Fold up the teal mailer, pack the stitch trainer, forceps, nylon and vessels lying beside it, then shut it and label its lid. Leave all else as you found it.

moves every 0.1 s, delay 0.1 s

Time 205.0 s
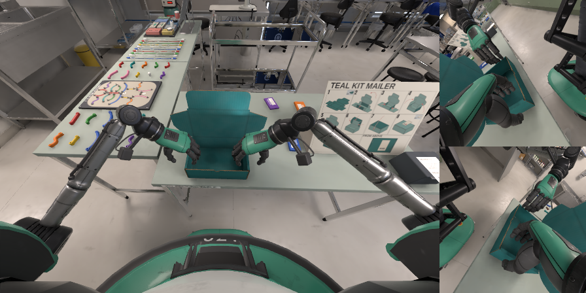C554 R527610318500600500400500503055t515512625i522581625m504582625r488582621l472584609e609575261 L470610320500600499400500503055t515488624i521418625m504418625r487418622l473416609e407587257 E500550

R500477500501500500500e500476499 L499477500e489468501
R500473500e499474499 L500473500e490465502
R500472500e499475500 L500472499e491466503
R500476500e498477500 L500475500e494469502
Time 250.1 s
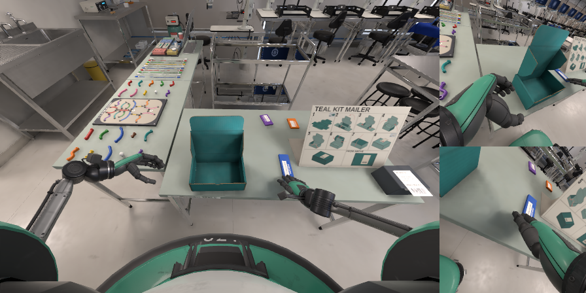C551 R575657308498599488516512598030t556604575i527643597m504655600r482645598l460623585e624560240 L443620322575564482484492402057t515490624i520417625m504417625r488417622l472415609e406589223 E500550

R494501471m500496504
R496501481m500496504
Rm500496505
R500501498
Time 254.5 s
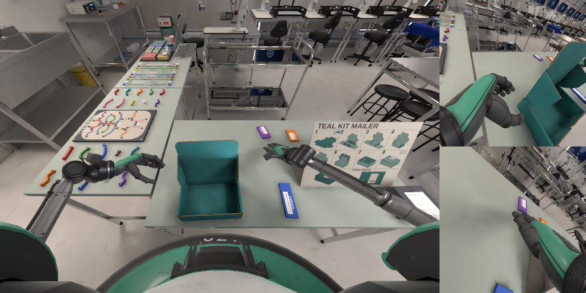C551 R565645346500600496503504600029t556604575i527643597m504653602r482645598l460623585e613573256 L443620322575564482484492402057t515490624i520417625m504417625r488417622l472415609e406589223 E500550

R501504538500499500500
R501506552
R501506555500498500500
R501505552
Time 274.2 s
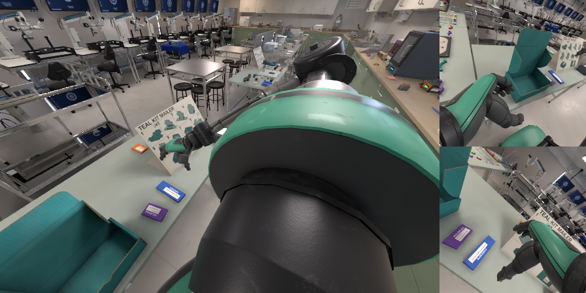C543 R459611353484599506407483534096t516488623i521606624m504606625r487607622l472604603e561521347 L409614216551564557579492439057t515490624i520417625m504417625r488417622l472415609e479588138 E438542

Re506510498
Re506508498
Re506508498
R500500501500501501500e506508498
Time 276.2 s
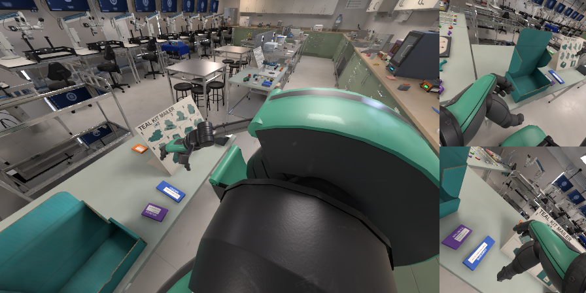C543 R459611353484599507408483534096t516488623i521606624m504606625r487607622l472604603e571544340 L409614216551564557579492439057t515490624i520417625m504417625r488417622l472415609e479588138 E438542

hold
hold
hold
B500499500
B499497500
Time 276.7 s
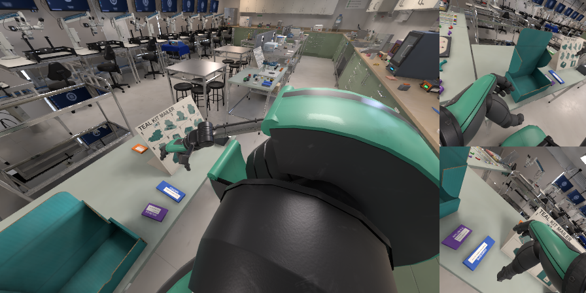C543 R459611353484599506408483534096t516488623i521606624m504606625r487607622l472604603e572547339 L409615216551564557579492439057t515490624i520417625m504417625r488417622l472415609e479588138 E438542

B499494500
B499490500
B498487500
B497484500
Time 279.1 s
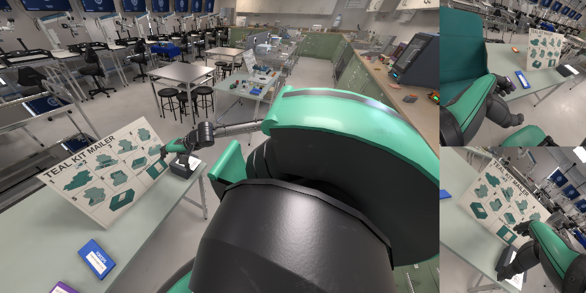C543 R459611353484599506408483534096t516488623i521606624m504606625r487607622l472604603e570547336 L409614216551564557579492439057t515490624i520417625m504417625r488417622l472415609e478588135 E438542

B491443501
B491442501
B491442500
B491442499
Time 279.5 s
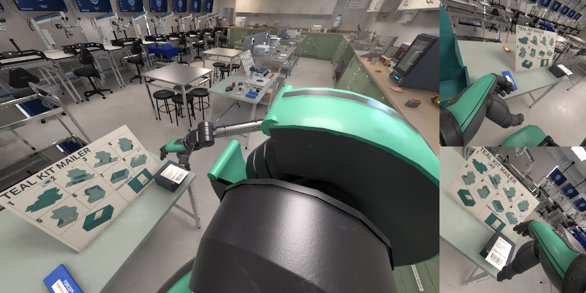C543 R459611353484599507408483534096t516488623i521606624m504606625r487607622l472604603e570547336 L409615217551564557579492439057t515490624i520417625m504417625r488417622l472415609e478588136 E438542

B491443500
B492443500
B492444500
B492444500
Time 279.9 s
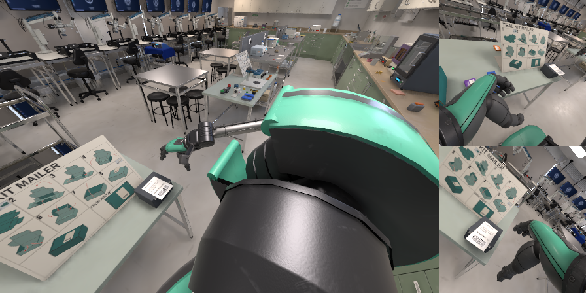C543 R459611353484599506408483534096t516488623i521606624m504606625r487607622l472604603e570547336 L409614216551564557579492439057t515490624i520417625m504417625r488417622l472415609e478588135 E438542

B492446501
B492447500
B492448500
B492450500
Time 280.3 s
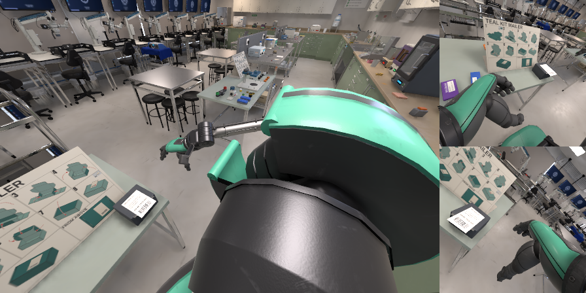C543 R459611353484599506408483534096t516488623i521606624m504606625r487607622l472604603e570547336 L409614216551564557579492439057t515490624i520417625m504417625r488417622l472415609e478588135 E438542

B493452500
B493453500
B493455500
B493458500
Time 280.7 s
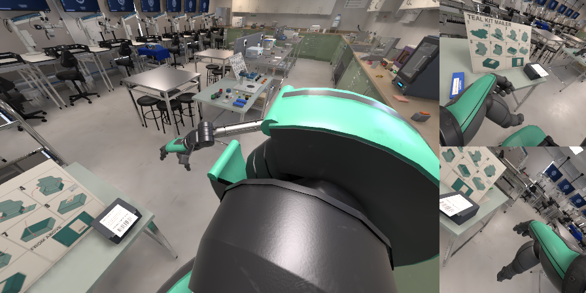C543 R459611353484599506408483534096t516488623i521606624m504606625r487607622l472604603e571547337 L409615216551564557579492439057t515490624i520417625m504417625r488417622l472415609e478588136 E438542

B494460500
B495462500
B495464500
L499500500 B495467500
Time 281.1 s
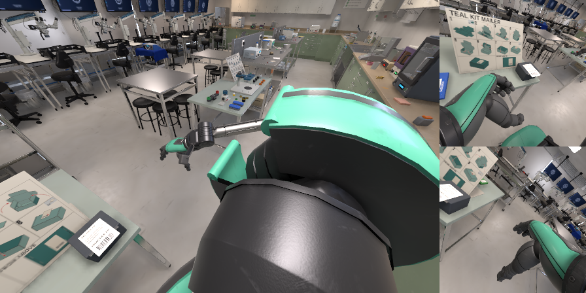C543 R459611353484599506408483534096t516488623i521606624m504606625r487607622l472604603e571547337 L409614216551564557579492439057t515490624i520417625m504417625r488417622l472415609e478588136 E438542

B495470500
B496473500
B496476500
B497479500
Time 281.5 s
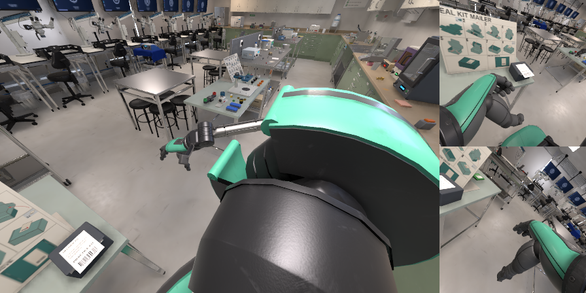C543 R459611353484599506408483534096t516488623i521606624m504606625r487607622l472604603e571547337 L409614216551564557579492439057t515490624i520417625m504417625r488417622l472415609e478588136 E438542

B497482500
B498485500
B498488500
B499491500
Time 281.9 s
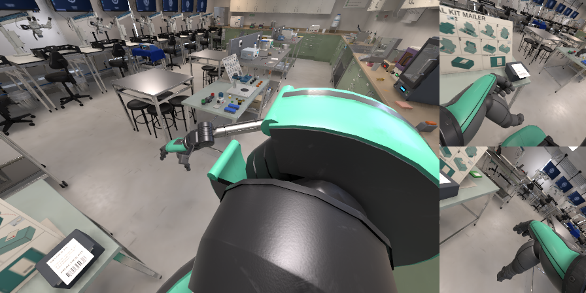C543 R459611353484599506408483534096t516488623i521606624m504606625r487607622l472604603e571547338 L409614216551564557579492439057t515490624i520417625m504417625r488417622l472415609e479588137 E438542

B499494500
hold
hold
hold
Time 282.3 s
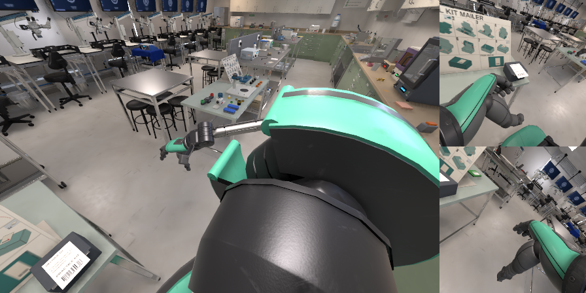C543 R459611353484599506408483534096t516488623i521606624m504606625r487607622l472604603e572547338 L409614216551564557579492439057t515490624i520417625m504417625r488417622l472415609e479588137 E438542

hold
hold
R501499502501500499500
R501498503502499499500
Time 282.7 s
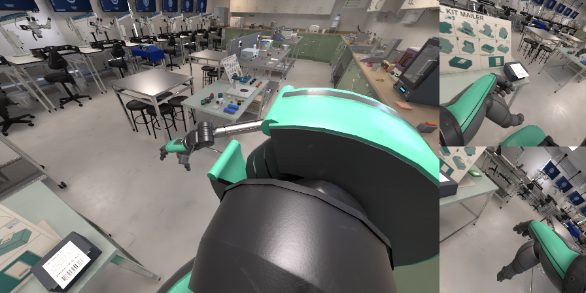C543 R459611353484599507408483534096t516488623i521606624m504606625r487607622l472604603e572547339 L409614217551564557579492439057t515490624i520417625m504417625r488417622l472415609e479588138 E438542

R501498504503499498500e499493503
R501497505503499498500e498491504
R501496506504498497500e497489505
R501496507505497497500e497489505
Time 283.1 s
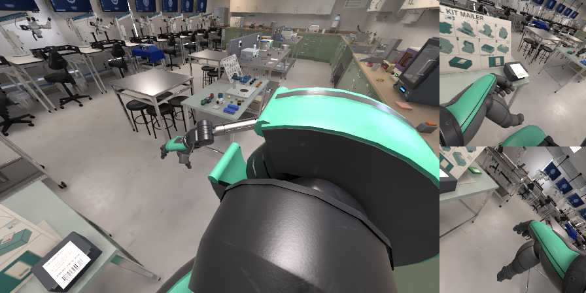C543 R460610355487599510407484532096t516488623i521606624m504606625r487607622l472604603e571545340 L409615217551564557579492439057t515490624i520417625m504417625r488417622l472415609e479588138 E438542

R500495506506497496500e495489506
R498495505506496496500e494489507
R496493504506495496500e491488508
R494494502506495496500e489488509
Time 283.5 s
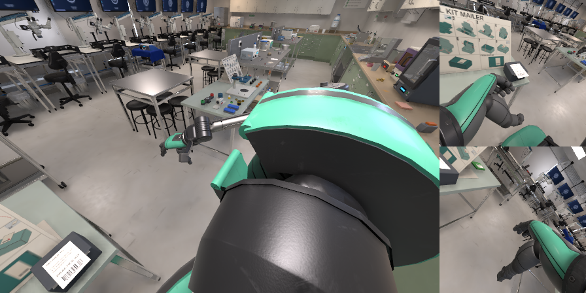C543 R459608358491598518404487526096t516488623i521606624m504606625r487607622l472604603e569540342 L409614217551564557579492439057t515490624i520417625m504417625r488417622l472415609e479588138 E438542

R491494500506494496500e486488511
R488494498506493497500e485490511
R486495494505492497500e484493511
R484495491505492498500e483496511
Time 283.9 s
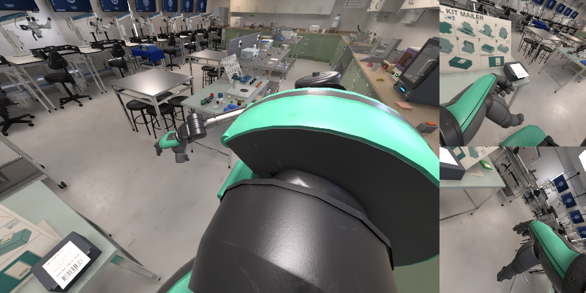C543 R456606358494597525402490516096t516488623i521606624m504606625r487607622l472604603e564535346 L409614217551564557579492439057t515490624i520417625m504417625r488417622l472415609e479588138 E438542

R482496487504492498500e482498510
R480497483503491499500e481501510
R478497480502491500500e480503509
R478499478501492500500e479505508
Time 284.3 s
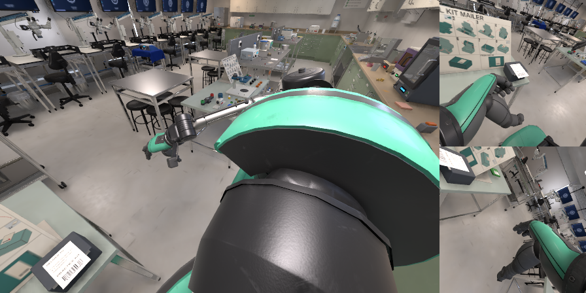C543 R448604352493595530400492503096t516488623i521606624m504606625r487607622l472604603e557535350 L409615217551564557579492439057t515490624i520417625m504417625r488417622l472415609e479588138 E438542

R478499476499492501500e479506507
R479499474498493501500e481508505
R480499474497494502500e483514503
R483500475496495503500e490529499
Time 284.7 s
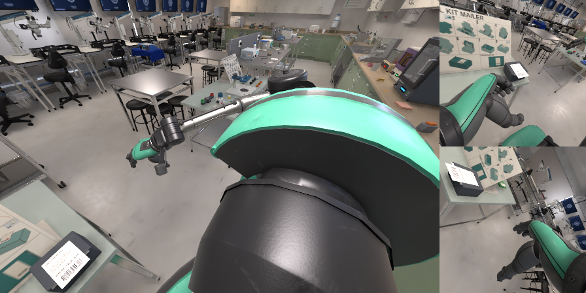C543 R439603342489596528401491493096t516488623i521606624m504606625r487607622l472604603e548536353 L410614216551564557579492439057t515490624i520417625m504417625r488417622l472415609e479588138 E438542

R484500477495496504500e494533497
R486501478493498504500e495534495
R489499483493500504500e498528494
R492499490494502504500e501526492
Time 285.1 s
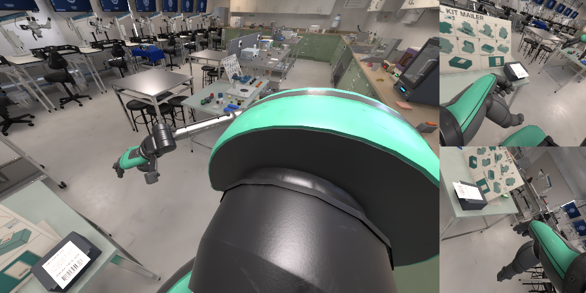C543 R432604332484597519402485490096t516488623i521606624m504606625r487607622l472604603e545548352 L409614217551564557579492439057t515490624i520417625m504417625r488417622l472415609e479588138 E438542

R496501494494503503500e504527490
R499501499494504503500e507526488
R502502504494506502500e510525487
R506504508494507502500e512522486
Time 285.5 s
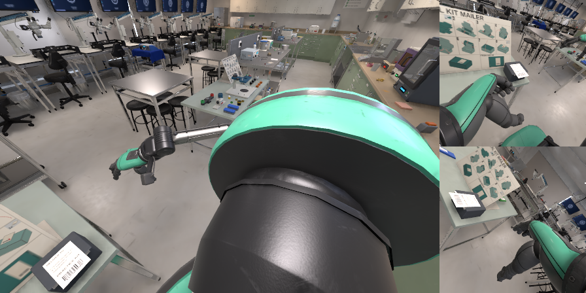C543 R431605330480597511402480496096t516488623i521606624m504606625r487607622l472604603e546559348 L409615217551564557579492439057t515490624i520417625m504417625r488417622l472415609e479588138 E438542

R509505512495508501500e515519485
R512507516495508500500e516517484
R515507518496509500500e516515484
R517508519497509499500e517513484
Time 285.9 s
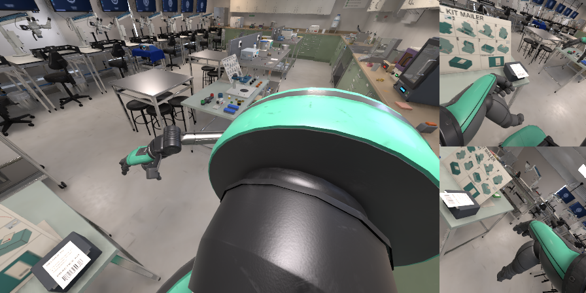C543 R435607335480598506403479509096t516488623i521606624m504606625r487607622l472604603e552567342 L409615217551564557579492439057t515490624i520417625m504417625r488417622l472415609e479588138 E438542

R519508520497509498500e517511484
R520508521498509498500e516508485
R521510519499508498500e516506486
R520508518499507498500e514504488
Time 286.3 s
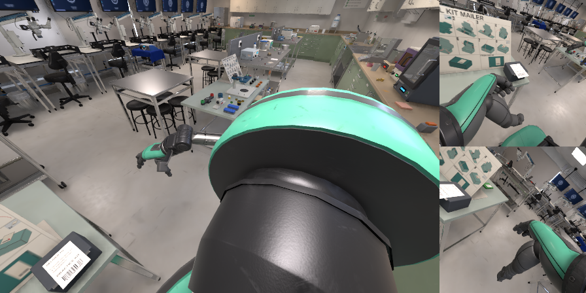C543 R443610344482598504404482522096t516488623i521606624m504606625r487607622l472604603e559571336 L409614217551564557579492439057t515490624i520417625m504417625r488417622l472415609e479588138 E438542

R519506516499507498500e512502489
R517506514500506498500e510501490
R514505512500505498500e508501492
R511503509500504498500
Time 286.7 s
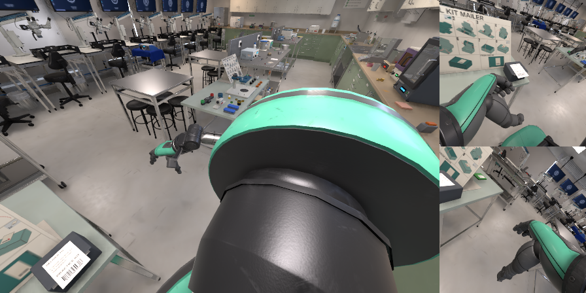C543 R451613350485599505406484531096t516488623i521606624m504606625r487607622l472604603e565573331 L409614216551564557579492439057t515490624i520417625m504417625r488417622l472415609e479588138 E438542

R508503506
R505501503500501499500
hold
hold
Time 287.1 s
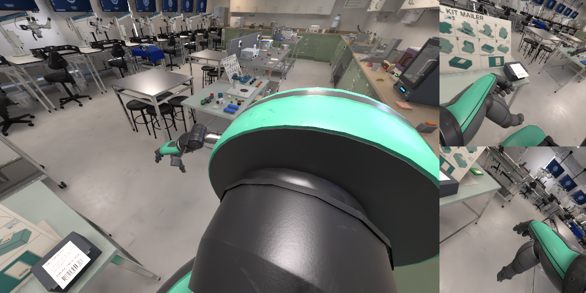C543 R454614352487599505407486534096t516488623i521606624m504606625r487607622l472604603e567573329 L409614217551564557579492439057t515490624i520417625m504417625r488417622l472415609e479588138 E438542

hold
E505500
E524501
E554502
E589504
E619506
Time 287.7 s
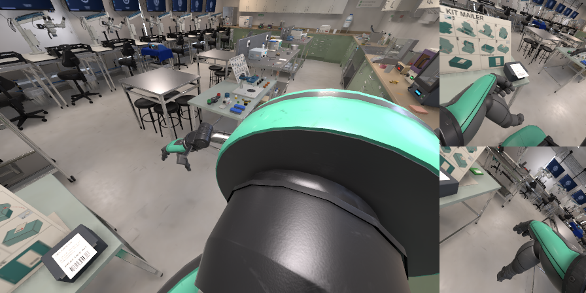C543 R463614355487599506410486541096t516488623i521606624m504606625r487607622l472604603e574572324 L408614224555564553574492433057t515490624i520417625m504417625r488417622l472415609e472588140 E442542

E640507
E648507
E642507
E622506
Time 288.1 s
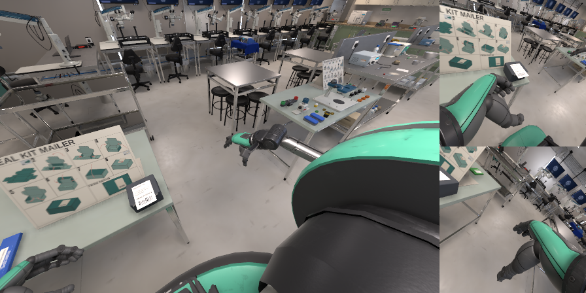C545 R530614359492599511443486581096t516488623i521606624m504606625r487607622l472604603e610572275 L416614273575564518530492405057t515490624i520417625m504417625r488417622l472415609e429587168 E473544

E591504
E555503
hold
hold
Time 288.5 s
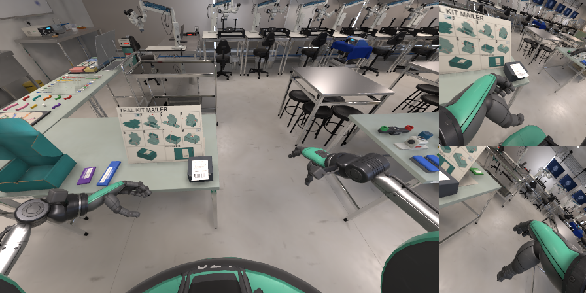C546 R581613335497599514483486598096t516488623i521606624m504606625r487607622l472604603e617572226 L441614306575564485487492401057t515490624i520417625m504417625r488417622l472415609e408587206 E498545

hold
hold
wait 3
B500499501
B501496504
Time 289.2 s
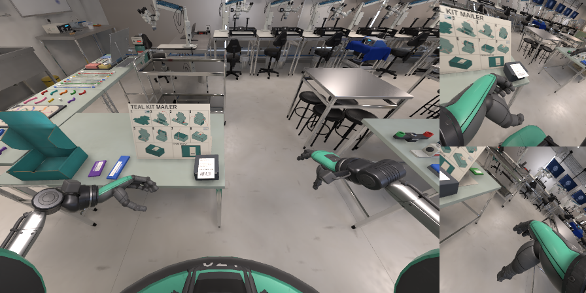C546 R584613332498599514486486598096t516488623i521606624m504606625r487607622l472604603e617572222 L444613308575564482483492402057t515490624i520417625m504417625r488417622l472415609e407587209 E500545

B502491509
B504485515
R503501501 B505479520
B507473526
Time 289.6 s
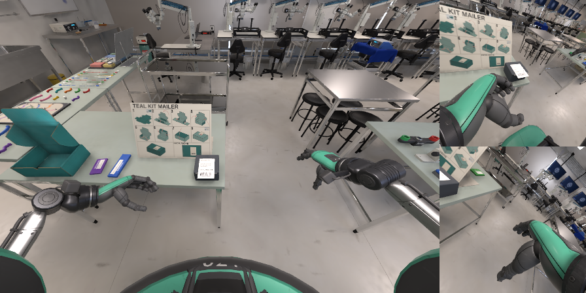C546 R585613332498599514486486598096t516488623i521606624m504606625r487607622l472604603e616572221 L444614308575564482483492402057t515490624i520417625m504417625r488417622l472415609e406587210 E500545

B508468531
B510463537
B512459541
B513454546
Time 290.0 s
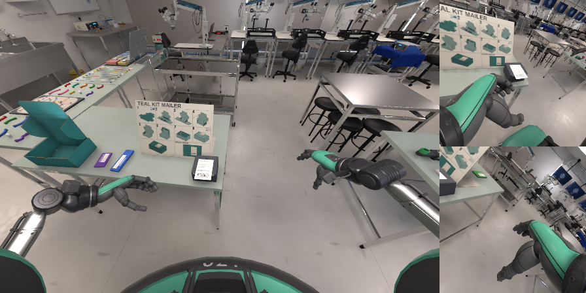C546 R585613332498599514486486598096t516488623i521606624m504606625r487607622l472604603e615572220 L444614308575564482483492402057t515490624i520417625m504417625r488417622l472415609e405587210 E500545

R501501501 B514449550
B516445554
B517442558
B518439561
